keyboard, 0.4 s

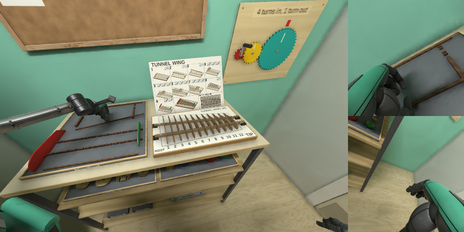R 479 568 20, 0 100 0, 26 0 96, 96, tips 15 -12 123, 21 106 124, 4 106 125, -13 107 122, -28 104 102. L -372 386 488, -1 98 20, 36 19 -91, 7, tips 17 -31 107, 18 -63 108, 7 -44 74, -10 -40 66, -21 -39 60. Base. Head 15 30. Camera 1279, -3 63 78, 100 4 0

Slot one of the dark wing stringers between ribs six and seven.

L> f16
